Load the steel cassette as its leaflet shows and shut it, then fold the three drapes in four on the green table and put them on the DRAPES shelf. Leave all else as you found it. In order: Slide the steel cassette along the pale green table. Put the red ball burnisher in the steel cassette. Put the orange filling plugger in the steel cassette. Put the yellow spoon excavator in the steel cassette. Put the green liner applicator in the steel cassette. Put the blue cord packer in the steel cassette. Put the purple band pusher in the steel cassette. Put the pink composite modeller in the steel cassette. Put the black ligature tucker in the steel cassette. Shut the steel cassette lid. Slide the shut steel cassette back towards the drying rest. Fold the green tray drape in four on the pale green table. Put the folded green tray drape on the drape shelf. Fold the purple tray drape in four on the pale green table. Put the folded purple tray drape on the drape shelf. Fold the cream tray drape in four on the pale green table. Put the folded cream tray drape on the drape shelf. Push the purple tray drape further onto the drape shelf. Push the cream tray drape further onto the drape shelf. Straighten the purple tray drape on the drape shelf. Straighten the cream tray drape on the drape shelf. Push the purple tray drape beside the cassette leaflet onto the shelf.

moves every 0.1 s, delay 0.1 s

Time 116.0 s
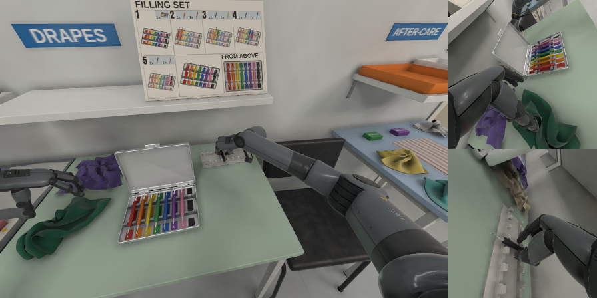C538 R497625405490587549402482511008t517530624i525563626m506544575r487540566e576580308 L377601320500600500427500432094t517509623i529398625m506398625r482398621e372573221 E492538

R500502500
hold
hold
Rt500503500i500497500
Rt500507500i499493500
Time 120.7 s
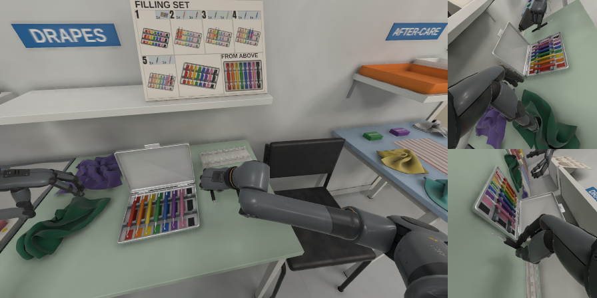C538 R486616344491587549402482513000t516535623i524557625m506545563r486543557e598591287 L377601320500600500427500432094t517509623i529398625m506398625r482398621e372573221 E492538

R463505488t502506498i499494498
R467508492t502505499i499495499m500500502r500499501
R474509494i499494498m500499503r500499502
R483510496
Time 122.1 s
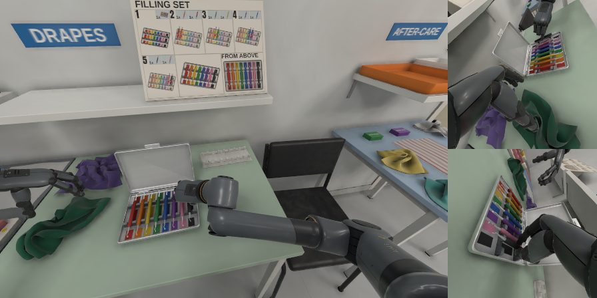C538 R468622338491587549402482513000t517534624i524557625m506544567r487542559e581602291 L377601320500600500427500432094t517509623i529398625m506398625r482398621e372573221 E492538

R501505500
R500505500
R500505500
R500504499
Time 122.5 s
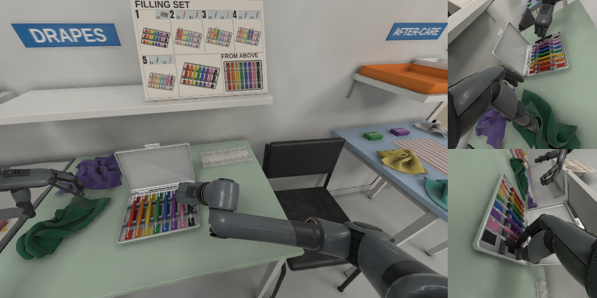C538 R468624338490586550402482512000t517534624i524557625m506544567r487542559e581603290 L377601320500600500427500432094t517509623i529398625m506398625r482398621e372573221 E492538

R500503499
R500503500
R500503500
R500502500
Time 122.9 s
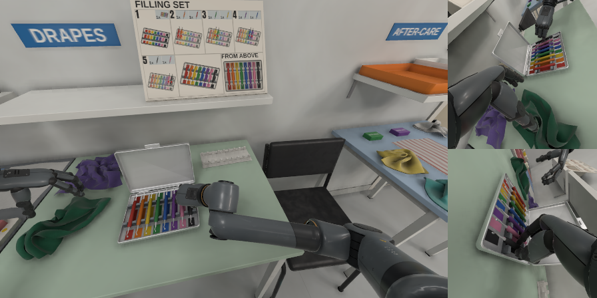C538 R468626338490586550402482512000t517535624i524557625m506544567r487542559e581603289 L377601320500600500427500432094t517509623i529398625m506398625r482398621e372573221 E492538

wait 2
Rt501503499i500497499
R501501500t501500500i500499500
Rt500499500i500501500
Rt500498500i500502500
Rt500497500i500502500
Rt500497500i500503500
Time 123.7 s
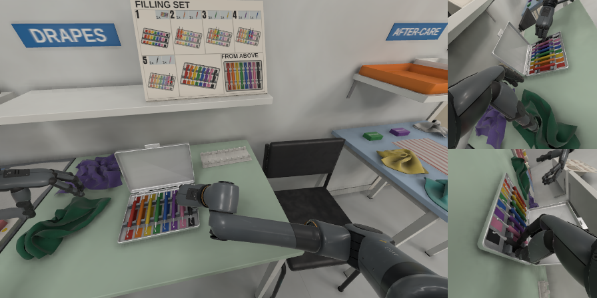C538 R468626338490586550402482512002t516533624i525559626m506544567r487542559e581603289 L377601320500600500427500432094t517509623i529398625m506398625r482398621e372573221 E492538

Ri500503500
hold
R500500500t500498500i500503500
hold
Ri500503500
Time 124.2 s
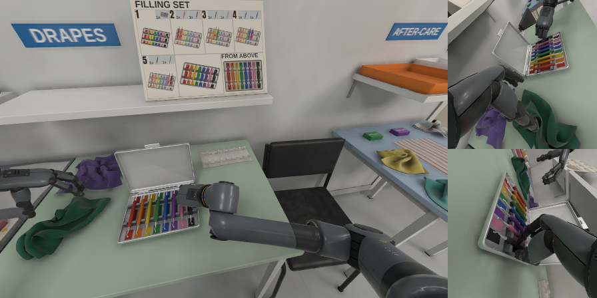C538 R468626338490586550402482512004t517532624i525561625m506544567r487542559e581603289 L377601320500600500427500432094t517509623i529398625m506398625r482398621e372573221 E492538

Rt500497500
Ri500504501
Rt500497501
Rt500496501
R500498500
R500495500
R500491500i500504501
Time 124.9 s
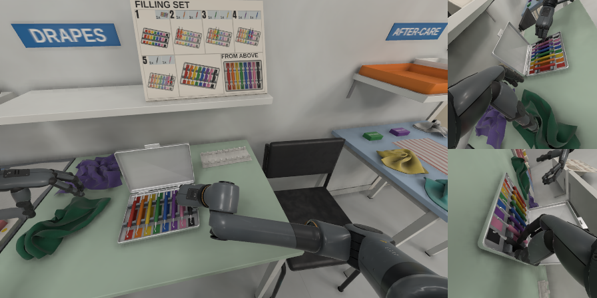C538 R468626338490586550402482512006t517531624i525562625m506544567r487542559e582603289 L377601320500600500427500432094t517509623i529398625m506398625r482398621e372573221 E492538

R500486500
R499484500t500496500i501509500m500500504r500499503
R499485500t500491500i501509499m500500505r500499505
R498484500t500487499i501512499m500500506r500499505
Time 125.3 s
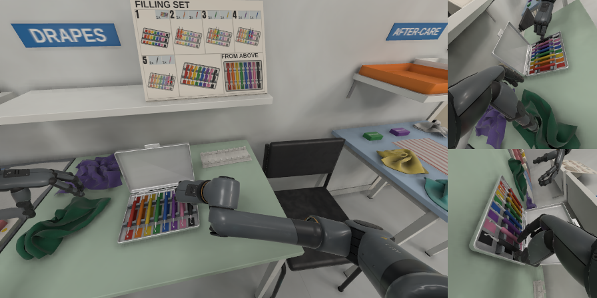C538 R468621338490586550402482512012t517527624i525567626m506544568r487542560e581602291 L377601320500600500427500432094t517509623i529398625m506398625r482398621e372573221 E492538

R496479501501500500500t500484500i501514500m500500504r500499504
R492474501502499499500t500485500i501513500m500500503
R487469502503497499500t500490500i501509500
R483467503504496499500r500500501
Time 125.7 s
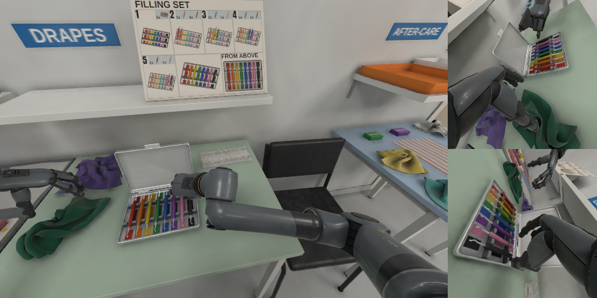C538 R466612338490586551402482511036t517510624i527583625m506544574r487540566e579599295 L377601320500600500427500432094t517509623i529398625m506398625r482398621e372573221 E492538

R482467504505495498500
R480467505506494498500
R480468505506495499500
R480468504506495499500
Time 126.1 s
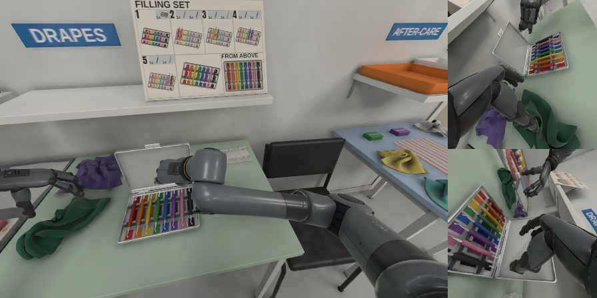C538 R458597340489582556401485502043t517506624i527587625m506544575r487540567e571591304 L377601320500600500427500432094t517509623i529398625m506398625r482398621e372573221 E492538

R481469504506495498500
R480469506506495498500
R480470510505495499500
R480475517504496499500
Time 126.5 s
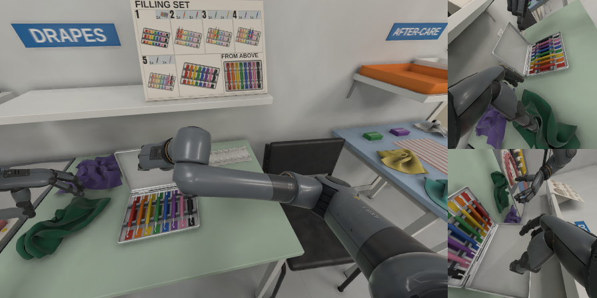C538 R449583342486577562401488494043t517506624i527587625m506544575r487540567e562583311 L377601320500600500427500432094t517509623i529398625m506398625r482398621e372573221 E492538

R481484525503497500500
R484491529
R488495527
R492497522501500500500
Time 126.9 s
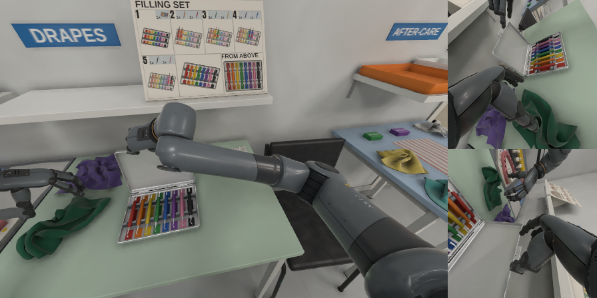C538 R441576352484575565401489489043t517506624i527587625m506544575r487540567e554575314 L377601320500600500427500432094t517509623i529398625m506398625r482398621e372573221 E492538

R494499516
R496499510
hold
hold
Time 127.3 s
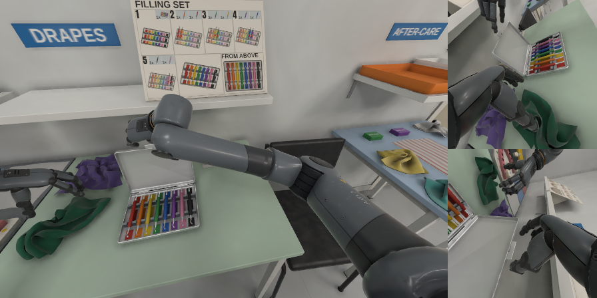C538 R438575359484574565401489489043t517506624i527587625m506544575r487540567e551573315 L377601320500600500427500432094t517509623i529398625m506398625r482398621e372573221 E492538

hold
R500501500t500502500i500498500
R500503502t500506500i499494500m500500498r500500498
R500505503t500502500i500499500m500500501r500500501
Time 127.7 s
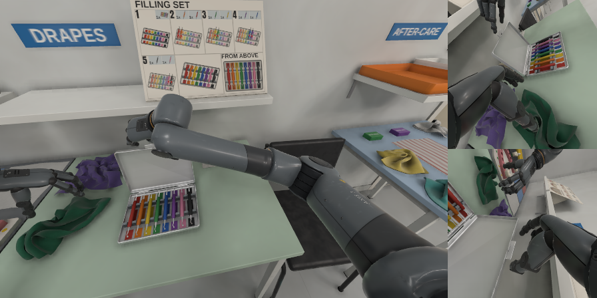C538 R438575360484574565401489489042t517507624i527586625m506544575r487540567e551573315 L377601320500600500427500432094t517509623i529398625m506398625r482398621e372573221 E492538

R500505504t500499500i500501500m500500501r500500501
R500505504t500498500i500502500m500500501r500500501
R500504503
R499504503t500501500i500499500
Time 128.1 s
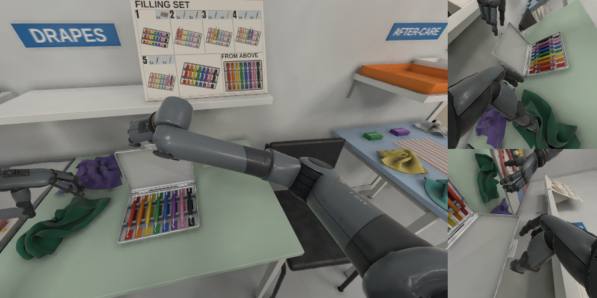C538 R438577361484574565401489489041t517507624i527585625m506544575r487540567e551573315 L377601320500600500427500432094t517509623i529398625m506398625r482398621e372573221 E492538

R499504503t501503500i500496500m500500499r500500499
R500504503t500501500i500499500m500499500r500500499
R500504503t500502500i500497500m500500499
R500503502t500499500i500501500m500500501r500500501
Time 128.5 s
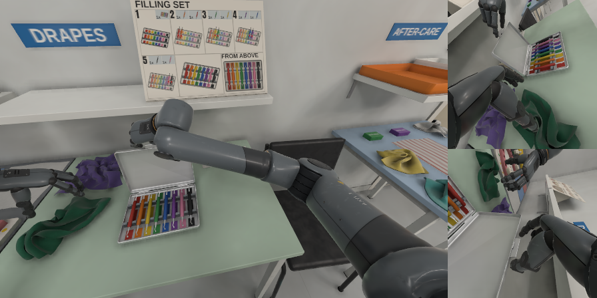C538 R438579363484574565401489489038t517509624i527583625m506544575r487540566e550574315 L377601320500600500427500432094t517509623i529398625m506398625r482398621e372573221 E492538

R500501501500500501500r500500501
Rt500499500
hold
Rt500501500i500498500
Rt500506500i499492500
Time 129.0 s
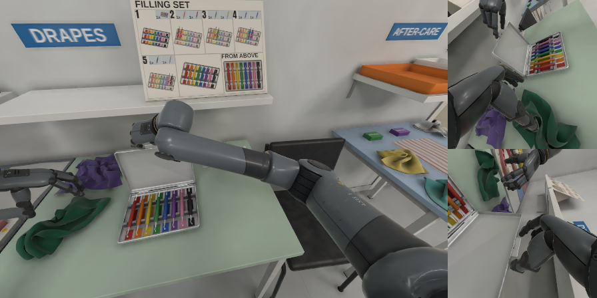C538 R437579363484574565401488489039t517508624i527584625m506544575r487540567e550575315 L377601320500600500427500432094t517509623i529398625m506398625r482398621e372573221 E492538

Rt500511500i499488500
Rt500510500i499488500
Rt500509500i500501500
Rt501500500i500496499m500500499
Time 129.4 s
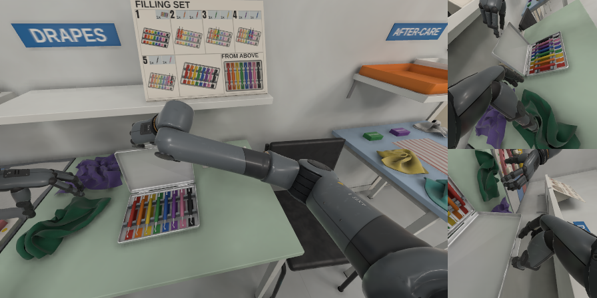C538 R437579363483574565401488489029t517515624i526577626m506544575r487540567e551575315 L377601320500600500427500432094t517509623i529398625m506398625r482398621e372573221 E492538

Rt501506499i499490498m500500497r500500498
Rt501510498i499482496r500500497
Rt501513498i499482496m500500497
Rt501515497i499481496m500500497r500500497
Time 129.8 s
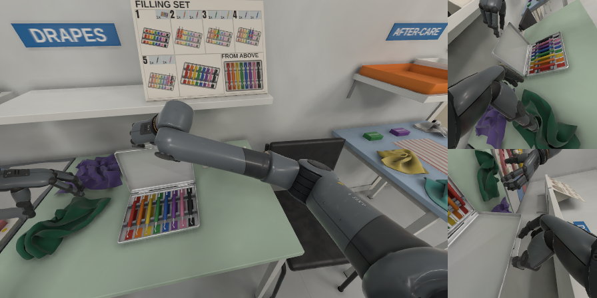C538 R437579363484574565401488489028t517516624i526576625m506544573r487540565e551575315 L377601320500600500427500432094t517509623i529398625m506398625r482398621e372573221 E492538

Rm500500497r500500497
Rm500500497r500500497
Rm500500497r500500497
hold
R502499496499500499500t502515498m500500497r500501497
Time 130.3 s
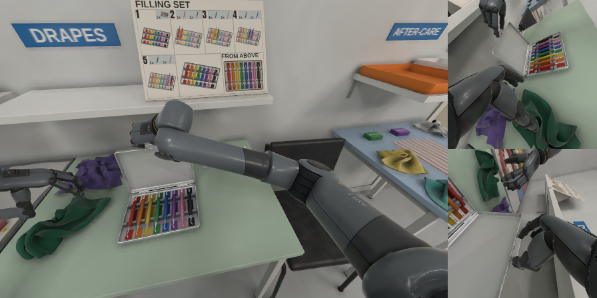C538 R437579363484574565401488489027t516516623i526576625m506544568r487540561e551575315 L377601320500600500427500432094t517509623i529398625m506398625r482398621e372573221 E492538

R503498492498500498500
R504497488498500499500m500500497r500501498
R505497484497500499500
R506498479496500499500m500501498r500501499
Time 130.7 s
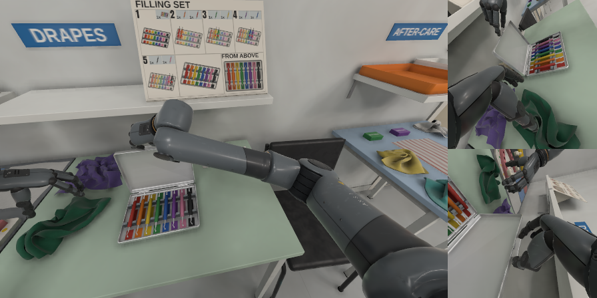C538 R438579360484576564401489489027t517516623i526576625m506544565r487541558e551574315 L377601320500600500427500432094t517509623i529398625m506398625r482398621e372573221 E492538

R506499476496500499500
R507500473496500499500
R507502472495500498500
R507504472495500498500
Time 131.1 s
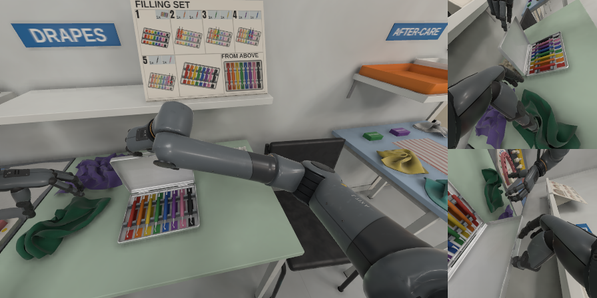C538 R440579350485579559401489490028t517516623i526576625m506545564r487542557e553576314 L377601320500600500427500432094t517509623i529398625m506398625r482398621e372573221 E492538

R507506472495500499500e507503499
R508509472495500499500e507504498
R507511473495499498500e505507497
R507512475495499498500
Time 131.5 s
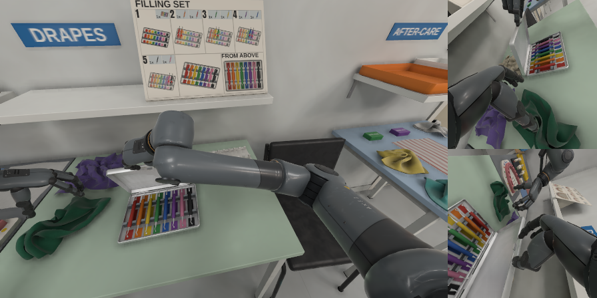C538 R443582337487583553401490491028t516516623i526576625m506545563r487542557e556578313 L377601320500600500427500432094t517509623i529398625m506398625r482398621e372573221 E492538

R506512478495500499500
R505512482496500499500
R505511485496500499500
R504507490
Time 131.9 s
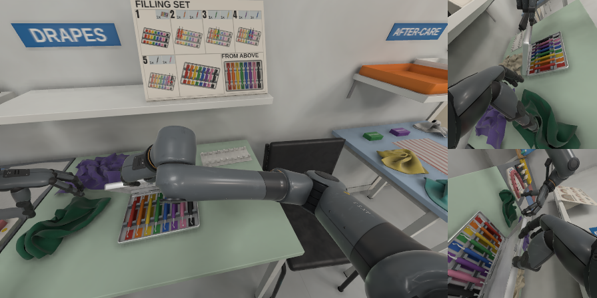C538 R445587327488587548401491491028t516516623i526576625m506545563r487542557e557582312 L377601320500600500427500432094t517509623i529398625m506398625r482398621e372573221 E492538

hold
hold
hold
R501503497499500500500
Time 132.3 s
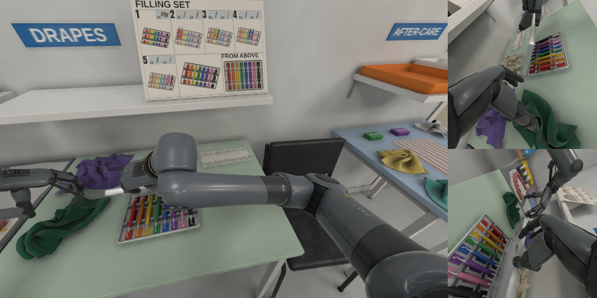C538 R446590325489588546401492491027t515517623i526576625m506545563r487542557e558583311 L377601320500600500427500432094t517509623i529398625m506398625r482398621e372573221 E492538

R501508492498500500500t503515498i499483497r500501499
R501514487497500500500t500509499i499493499
R502517485497500500500t499493502i501511503m500499511r500498510
R502512490498500500500t498490503
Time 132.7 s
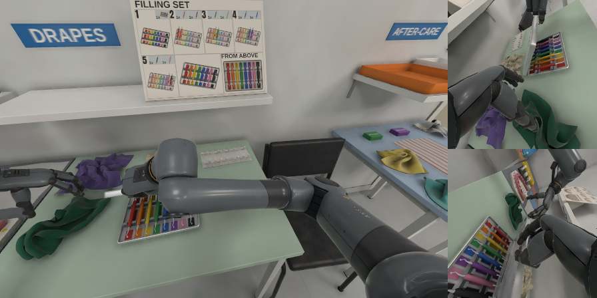C538 R446593322489589544401492491002t518532621i524556621m506545563r486543556e558585310 L377601320500600500427500432094t517509623i529398625m506398625r482398621e372573221 E492538

Rt498488503i501512503
R501501500t499492501
Rm500500501
hold
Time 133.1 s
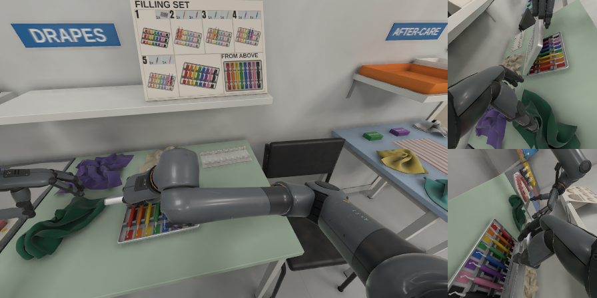C538 R447596319489590542401492491019t516521624i526569625m506544574r487541567e559587309 L377601320500600500427500432094t517509623i529398625m506398625r482398621e372573221 E492538

hold
R501502498t500501500
R501505496499500499500t500502500
R501508494498500499500t500504500
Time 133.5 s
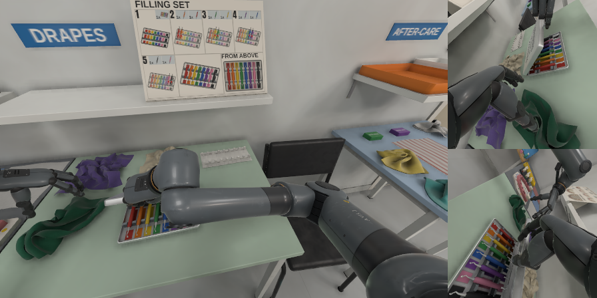C538 R447597319489590542401492491021t517519624i526570625m506544575r487541567e559588309 L377601320500600500427500432094t517509623i529398625m506398625r482398621e372573221 E492538

R501509493497500500500t500504499
R501507495498500500500t500504499
R501503498t500504499
hold
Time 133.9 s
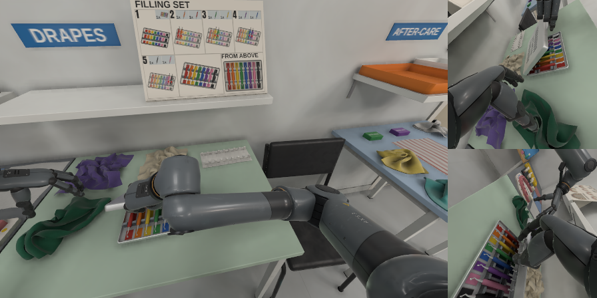C538 R447600316489591539401492492018t517522624i526570625m506544575r487541567e560589308 L377601320500600500427500432094t517509623i529398625m506398625r482398621e372573221 E492538

hold
R500501499t500503500i500496500
R500503498t500504500i500495500
R501504498499500500500i500495500
R501504498t499504500i499495500
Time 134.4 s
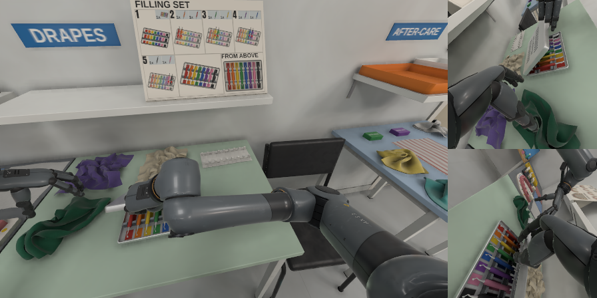C538 R448601316490591539401492492012t517526623i525566625m506544575r487541567e560590307 L377601320500600500427500432094t517509623i529398625m506398625r482398621e372573221 E492538

R501505498499500499500
R500505498t500503500
R500505498t500501500i500497499
R501504497t500506499i499492498m500500499r500500498
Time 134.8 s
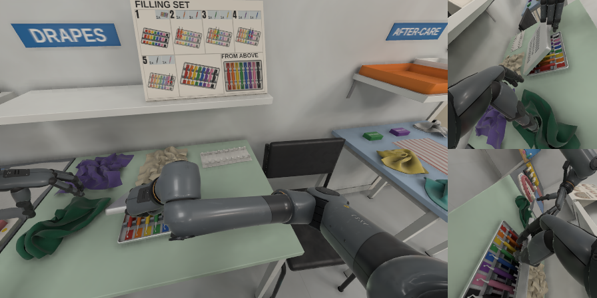C538 R448603315491592538401493492007t517529624i525562625m506544575r487541567e560591307 L377601320500600500427500432094t517509623i529398625m506398625r482398621e372573221 E492538

R501504497t501512497i499488496m500500497r500500497
R501505497t501515496i499487495
R501506497t499498501i500506502m500500501r500500502
R501505497t499493502
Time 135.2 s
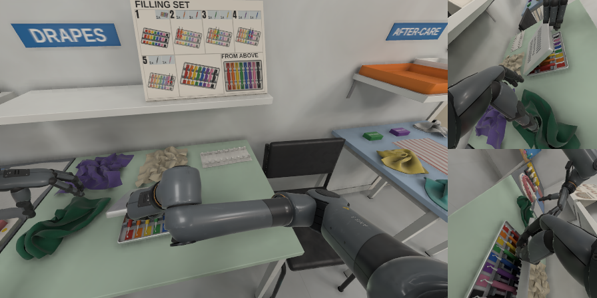C538 R448606313491592538401493492000t518539621i524551621m506544572r487541564e561592306 L377601320500600500427500432094t517509623i529398625m506398625r482398621e372573221 E492538

R500505498i501509503
R500505498t499495501m500500501
R501505498
R501505498t499497501
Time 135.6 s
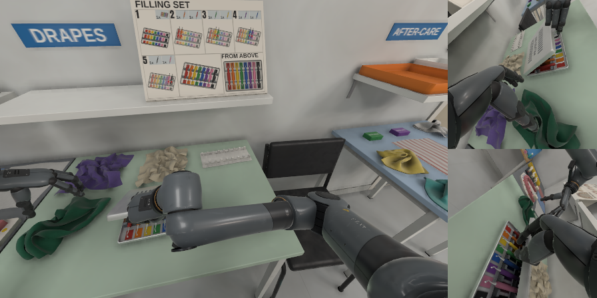C538 R448608312491592538401493492004t517532624i525561625m506544575r487541567e561593305 L377601320500600500427500432094t517509623i529398625m506398625r482398621e372573221 E492538

R501505498
R501505497t499499500
R501505497
R501505498
